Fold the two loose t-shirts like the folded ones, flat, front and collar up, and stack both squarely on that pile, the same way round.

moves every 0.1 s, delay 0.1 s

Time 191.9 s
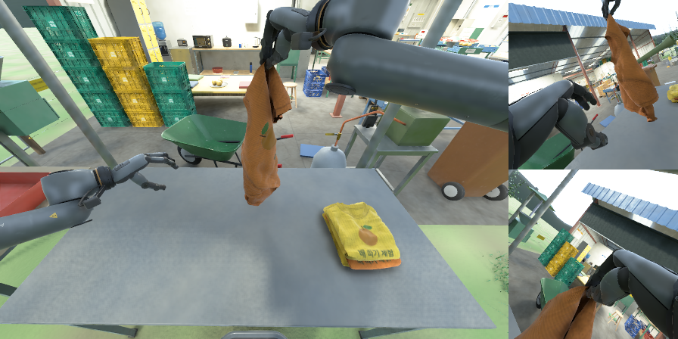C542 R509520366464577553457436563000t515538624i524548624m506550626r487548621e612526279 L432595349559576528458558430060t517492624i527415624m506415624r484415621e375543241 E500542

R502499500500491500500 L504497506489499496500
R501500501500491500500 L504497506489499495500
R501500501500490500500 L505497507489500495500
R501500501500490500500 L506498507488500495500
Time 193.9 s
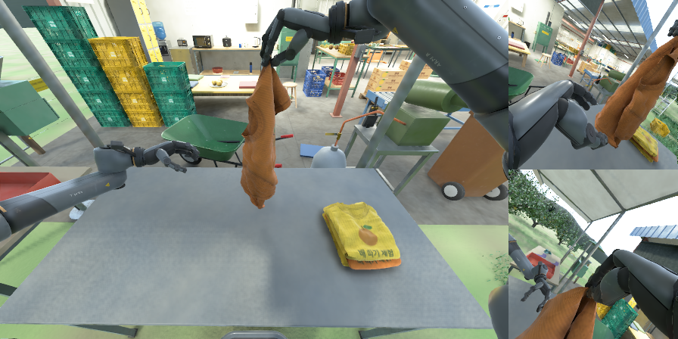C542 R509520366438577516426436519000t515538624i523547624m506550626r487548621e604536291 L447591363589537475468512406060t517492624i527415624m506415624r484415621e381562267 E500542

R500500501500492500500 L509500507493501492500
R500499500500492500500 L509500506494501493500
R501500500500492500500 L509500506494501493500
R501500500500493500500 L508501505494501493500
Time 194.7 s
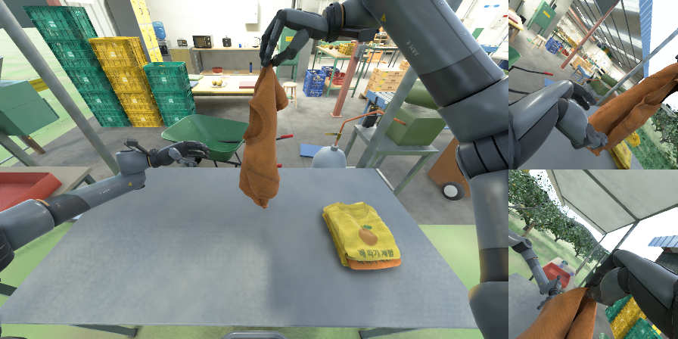C542 R509520366435576501424435501000t515538623i523547624m506550626r487548621e595539299 L455590368593511466466501406060t517492624i527415624m506415624r484415621e388570277 E500542

L501499501499500499500
hold
hold
L500500499
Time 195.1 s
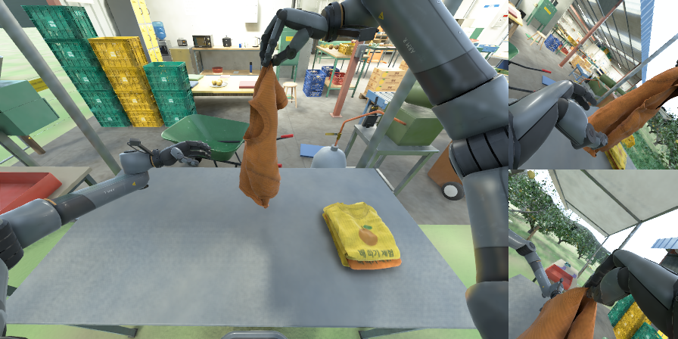C542 R509520366435576500424435500000t515538623i523547624m506550626r487548621e594539299 L456590369594508466466500406060t517492624i527415624m506415624r484415621e388570277 E500542

hold
hold
hold
hold
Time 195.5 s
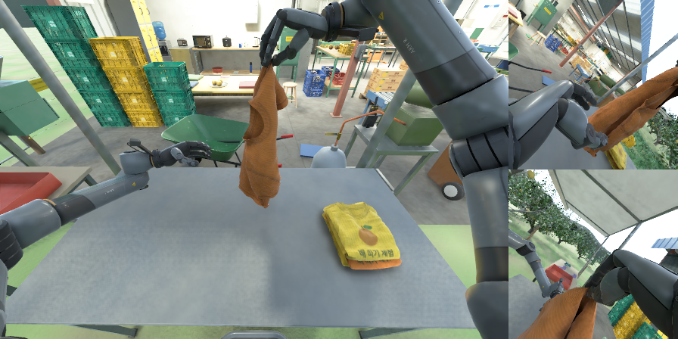C542 R509520366436576500424436500000t515538623i523547624m506550626r487548621e594539299 L456590369594509466466500406060t517492624i527415624m506415624r484415621e388570277 E500542

hold
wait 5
L508499497t500493500i499505500m500505500r500505500
L517499495
L523499493i499505500m500505500
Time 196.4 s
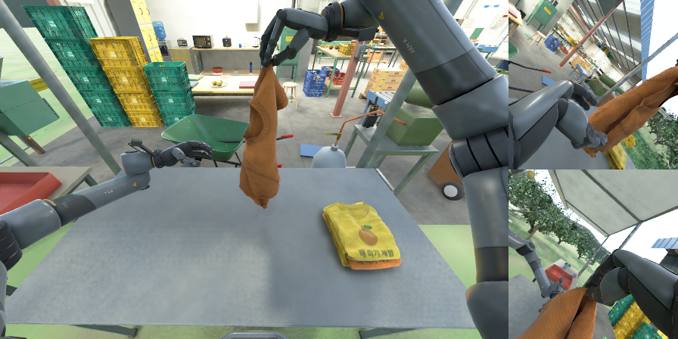C542 R509520366436576500424436500000t515538623i523547624m506550626r487548621e595539299 L458590368594509466466500406055t517489624i527417625m506417624r484417621e388570277 E500542

L525499492t500496500i500505500m500505500r500505500
L527499491i500502500m500501500r500505500
L528500490t501484497i499509499m500504499
L529500490t501500500i500501500m500500501
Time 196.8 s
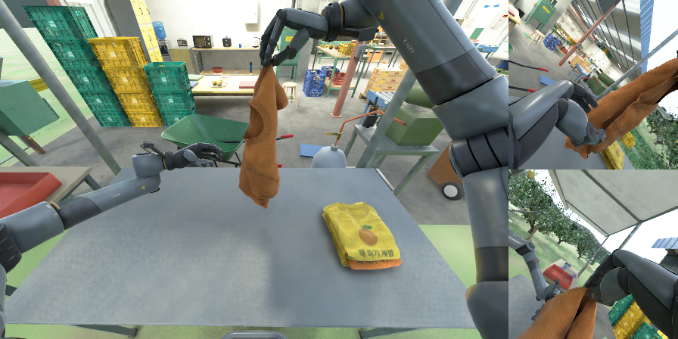C542 R509520366436576500424436500000t515538623i523547624m506550626r487548621e594539299 L469590365594509466466500406045t517484624i526422625m506422624r485423621e387571276 E500542

L529501490t501487498i499509499m500505500
L527501490t500506501i500498501m500501501
L525502490
L522502491t499508501m500499500
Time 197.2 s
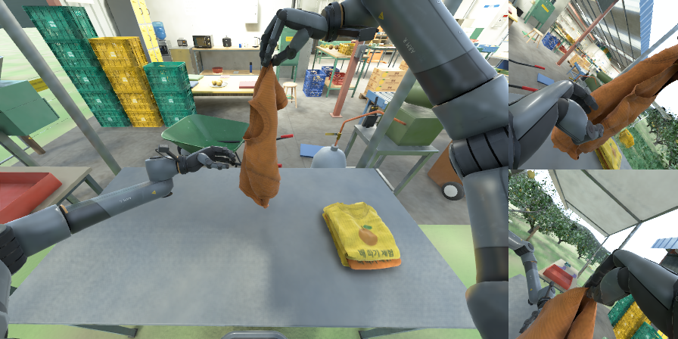C542 R509520366436576500424436500000t515538623i523547624m506550626r487548621e594539299 L481590360594509466466500406034t517476623i526428624m506425625r485424621e388573276 E500542

L518502493i500498500
L511501496
hold
hold
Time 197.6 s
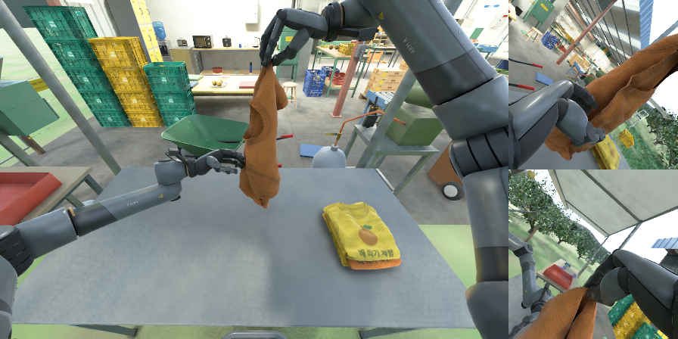C542 R509520366436576500424436500000t515538623i523547624m506550626r487548621e594539299 L488591358594509466466500406042t517482624i526424625m506424625r485424621e389575276 E500542

L499500500
hold
hold
hold
L499500500
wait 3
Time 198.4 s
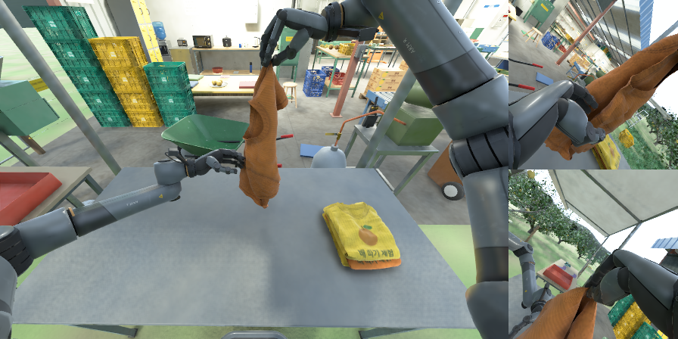C542 R509520366436576500424436500000t515538623i523547624m506550626r487548621e594539299 L488591358594509466466500406042t517483624i526424625m506424625r485424621e389575276 E500542

L504500499
L508501497
L510501496
L511500497
L512500497
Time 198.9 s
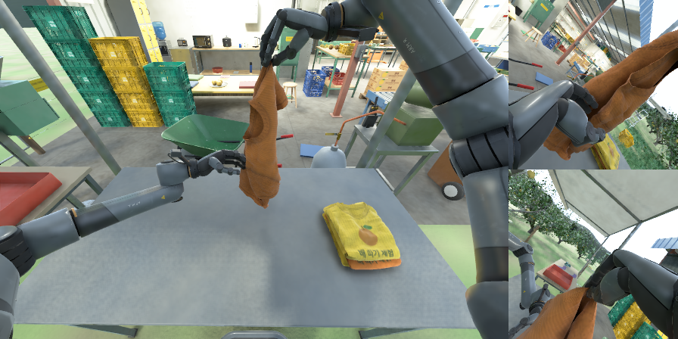C542 R509520366436576500424436500000t515538623i523547624m506550626r487548621e594539299 L490592357594509466466500406042t517483624i526424625m506424625r485424621e390576277 E500542

L512501496
L512501496
L511501496
L510501497
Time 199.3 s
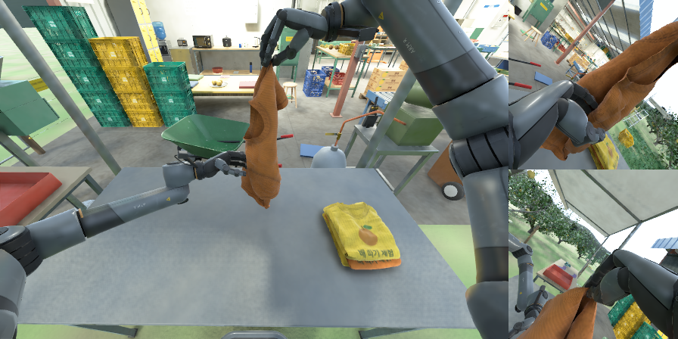C542 R509520366436576500424436500000t515538623i523547624m506550626r487548621e594539299 L496592356594509466466500406042t517483624i526424625m506424625r485424621e391577278 E500542

L508500497
L505500498
hold
hold
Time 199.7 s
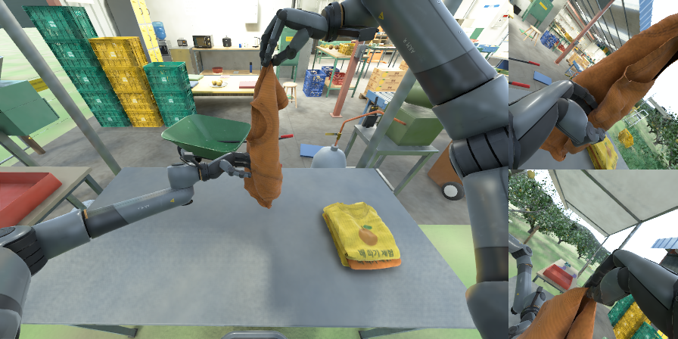C542 R509520366436576500424436500000t515538623i523547624m506550626r487548621e594539299 L499592354594509466465500406042t517483624i526424625m506424625r485424621e392578278 E500542

hold
hold
hold
Lt500494500i500505500m500505500r501506500
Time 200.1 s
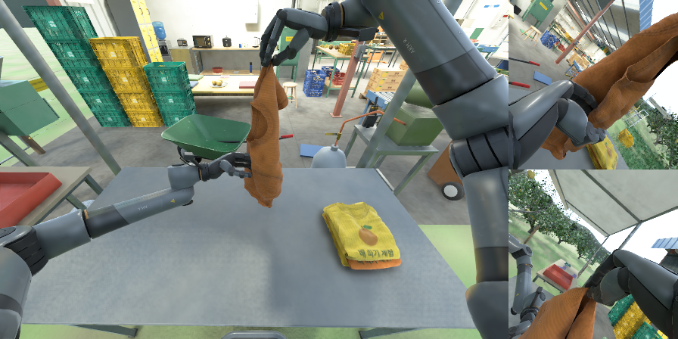C542 R509520366436576500424436500000t515538623i523547624m506550626r487548621e594539299 L499592354594509466466500406042t517483624i526424625m506424625r485424621e392578278 E500542

hold
Li499505500m500505500r501506500
Lt500496500i499505500m500505500r501506500
Lt500496500i499505500m500505500r501506500
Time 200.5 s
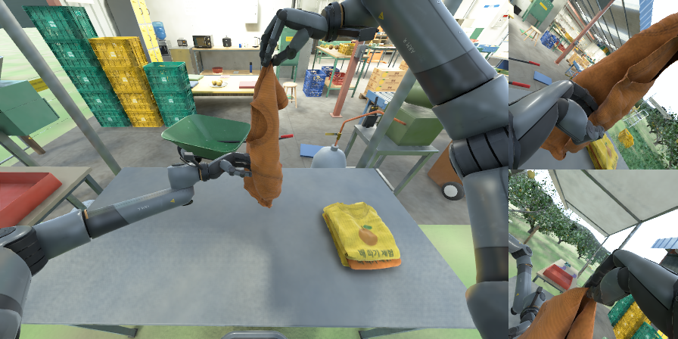C542 R509520366436576500424436500000t515538623i523547624m506550626r487548621e594539299 L499592354594509466466500406032t517477624i526429625m506429625r485430621e392578278 E500542

Lt500496500i499506500m500505500r501506500
Lt500496500i499506500m500505500r501506499
Lt500496500i499506500m500505500r501506499
Lt500496500i499506500m500505500r501506500
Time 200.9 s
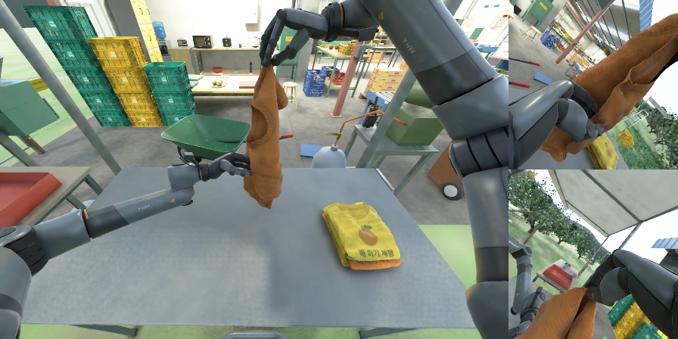C542 R509520366436576500424436500000t515538623i523547624m506550626r487548621e594539299 L499592354594509466466500406022t517473624i525435625m506435625r486437621e392578278 E500542

Lt500495500i499506500m500505500
Lt500495500i499506500m500505500r500505500
Lt500495500i499506500m500505500r501506500
Lt500495500i499507500m500505500
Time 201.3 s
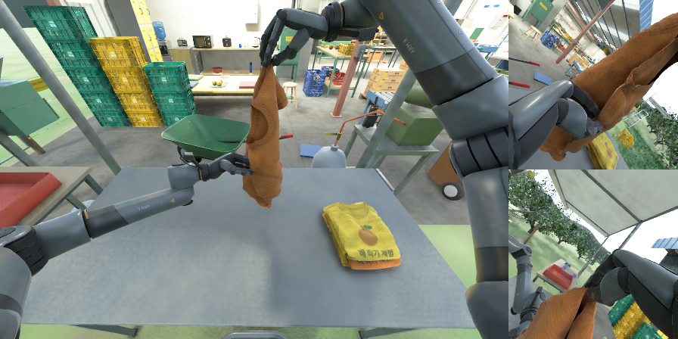C542 R509520366436576500424436500000t515538623i523547624m506550626r487548621e594539299 L499592354594509466466500406008t517467624i524443625m506441625r487444621e392578278 E500542

Lt500495500i499507499m500505500r500505500
Lt500495500i499507499m500506500r501506500
Lt500494500m500506500
Lt500493500m500506500
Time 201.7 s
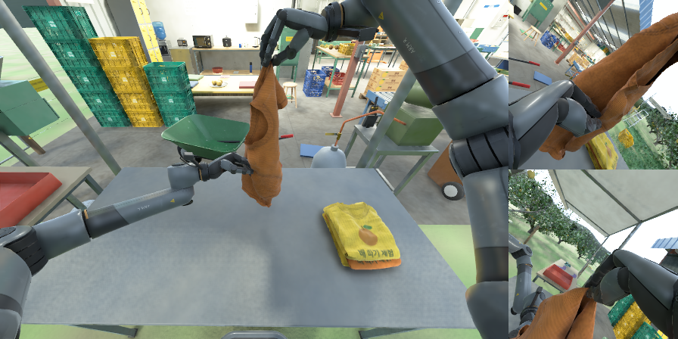C542 R509520366436576500424436500000t515538623i523547624m506550626r487548621e594539299 L499592354594509466466500406000t517464624i524448625m506447625r487449621e392578278 E500542

Lt501491497i500505498m500503498
Lt504474490i499515494m500508496
Lt506460480i498523489m500513493
Lt508455475i498525486m500514492
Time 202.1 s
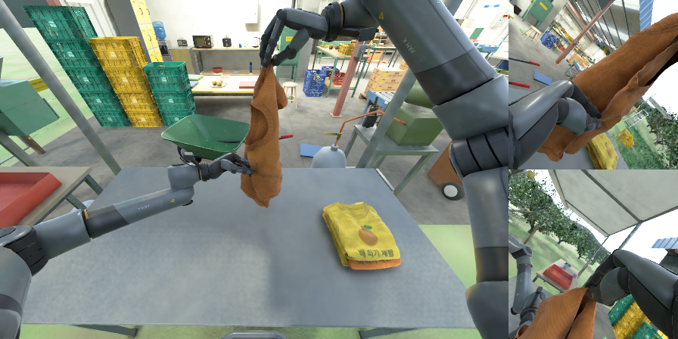C542 R509520366436576500424436500000t515538623i523547624m506550626r487548621e594539299 L499592354594509466466500406000t515463625i524451624m506450625r487453621e392578278 E500542

Li498524487m500514492
hold
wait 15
R500500500499502500500e504497496 L494499501501500501500
R500500501499505500500 L487498502502499503500
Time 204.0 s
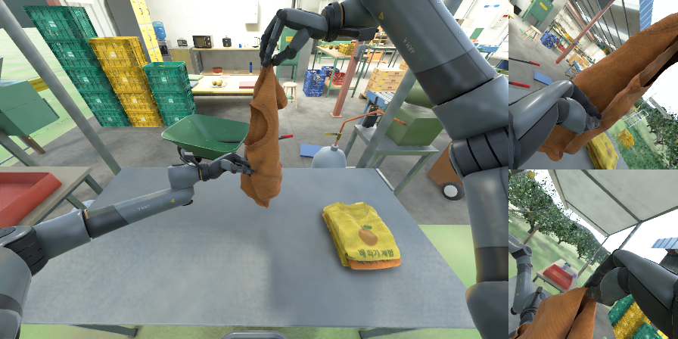C542 R509520366436576500424436500000t515538623i523547624m506550626r487548621e594539299 L499592354594509466466500406000t514462624i524452624m506449625r487453621e392578278 E500542

R501499501499506501500 L483498502502499503500
R501500500498506501500 L483497502501499503500
R501501501498507500500 L483497503501499504500
R501501501498507500500 L482496503502499505500
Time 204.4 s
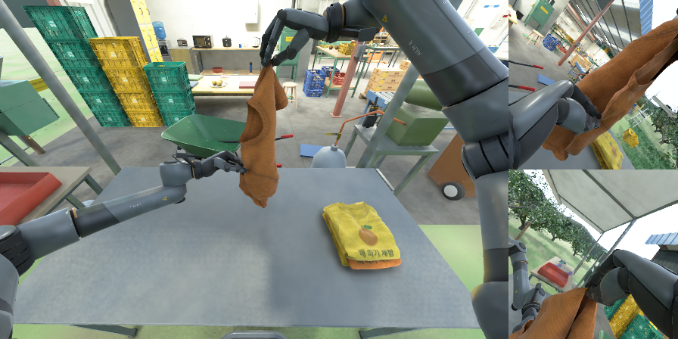C542 R510520367435576504424435509000t515538624i523547624m506550626r487548621e599538296 L492591356594514468467501406000t514462624i524452624m506449625r487453621e388573276 E500542

R501500501498507501500 L481495504502499505500
R501501501498508501500 L481494504502499504500
R501501501498509500500 L481494504503499504500
R502501501498509500500 L481493504503499505500
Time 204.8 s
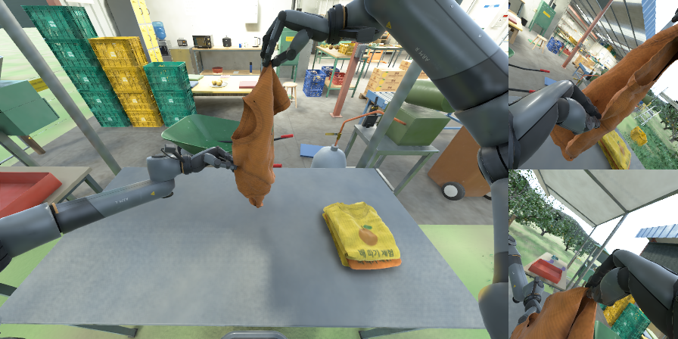C542 R510520368435576509426435518000t515538624i523547624m506550626r487548621e602538294 L484590357593521469469501405000t514461624i524452624m506449625r487453621e386569274 E500542

R502500502497508501500 L481492504502499505500t509457476
R502501502496508501500 L481492504502499505500
R502501502495508501500 L481491505502499505500
R502501502495508500500e506490491 L482491505502499504500
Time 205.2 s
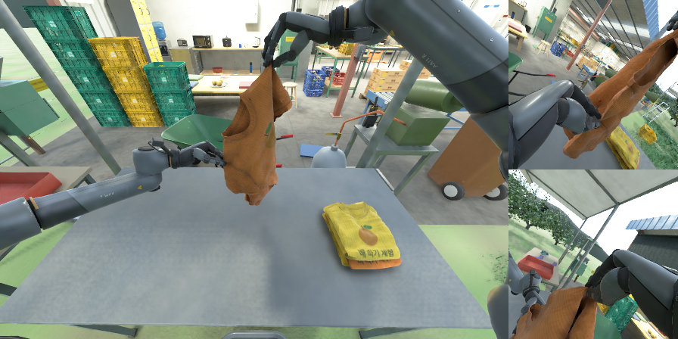C542 R511521369437576514430436533000t515538624i523547624m506550626r487548621e606535290 L475587360591530472470503405000t514461624i524452624m506449625r487453621e383561272 E500542

L490494503502500502500
R501500500 L496498501501500501500
hold
hold
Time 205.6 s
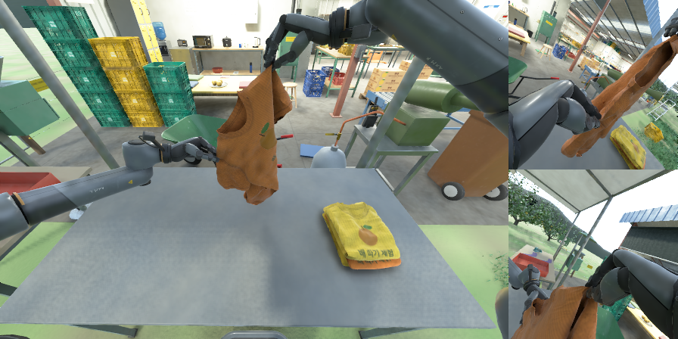C542 R511521370437577514432437538000t515538624i523547624m506550626r487548621e607534288 L471585361591533473471504404000t514461624i524452624m506449625r487453621e383559271 E500542

hold
R500499499
L501500499
R500498498 L501500499
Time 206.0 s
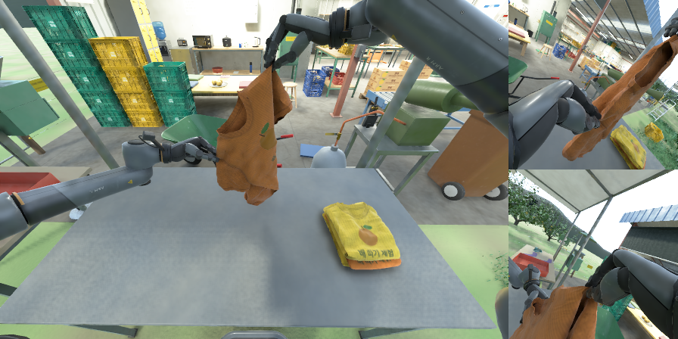C542 R511522369437577514432437538000t515538624i523547624m506550626r487548621e607534288 L471585361591533473471504404000t514461624i524452624m506449625r487453621e382559271 E500542

hold
hold
R500500500
hold
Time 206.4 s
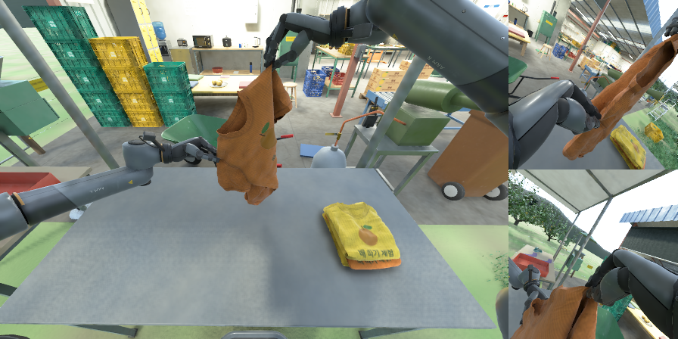C542 R511521369437577514432437538000t515538624i523547624m506550626r487548621e607533288 L471585361591533473471504404000t514461624i524452624m506449625r487453621e382559271 E500542

hold
hold
hold
hold
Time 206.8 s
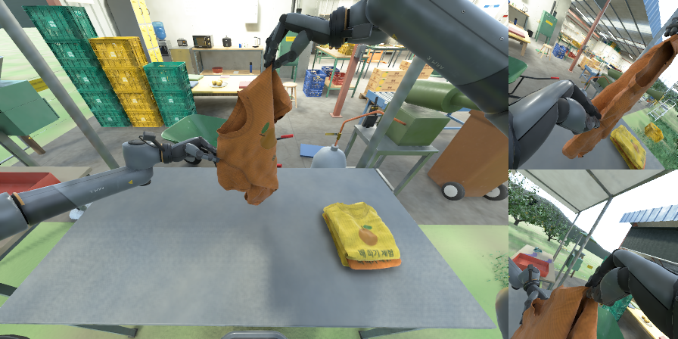C542 R511521369437577514432437538000t515538624i523547624m506550626r487548621e607533288 L471585361591533473471504404000t514461624i524452624m506449625r487453621e382559271 E500542

hold
hold
hold
hold
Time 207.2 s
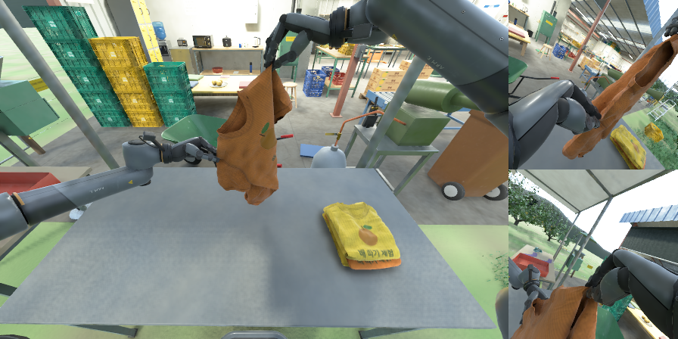C542 R511521369437577514432437538000t515538624i523547624m506550626r487548621e607533288 L471585361591533473471504404000t514461624i524452624m506449625r487453621e382559271 E500542

hold
hold
hold
hold
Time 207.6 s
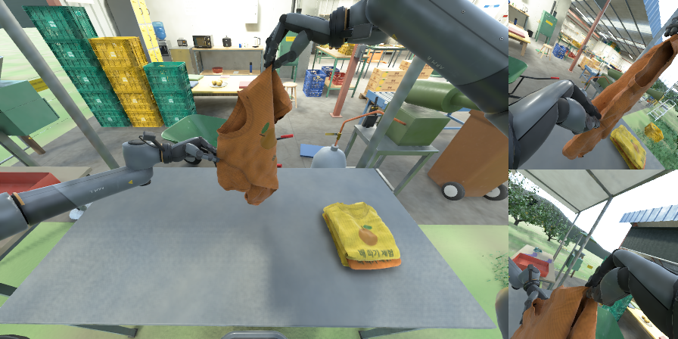C542 R511521369437577514432437538000t515538624i523547624m506550626r487548621e607533288 L471585361591533473471504404000t514461624i524452624m506449625r487453621e382559271 E500542

hold
hold
hold
hold
R501500500498502501500 L496496501500500501500
